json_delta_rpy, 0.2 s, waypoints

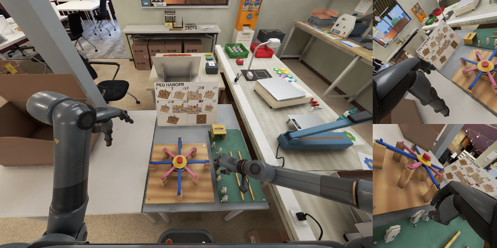R 426 -172 67, 11 12 -99, 69 71 17, 14, tips 17 32 123, 25 62 124, 6 62 125, -13 40 67. L 459 253 342, -1 1 -100, -94 34 1, 96, tips 17 13 122, 29 -106 123, 6 -107 125, -18 -107 121. Base. Head 0 49. Camera 128 0 756, 66 0 -75, 0 -100 0

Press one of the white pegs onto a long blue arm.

{"right": {"position": {"x": 0.2, "y": 0.0, "z": -8.1}, "rotation": {"roll": 0.0, "pitch": -0.3, "yaw": -0.1}, "grip": 0.12, "thumb": {"thumb_x": 0.0, "thumb_y": 2.0, "thumb_z": 0.0}, "index": {"index_x": 0.0, "index_y": -2.0, "index_z": 0.0}, "middle": {"middle_x": 0.0, "middle_y": -3.0, "middle_z": 0.0}, "ring": {"ring_x": 0.0, "ring_y": -0.2, "ring_z": -0.7}}, "left": {"position": {"x": 0.3, "y": 0.1, "z": 0.4}}}
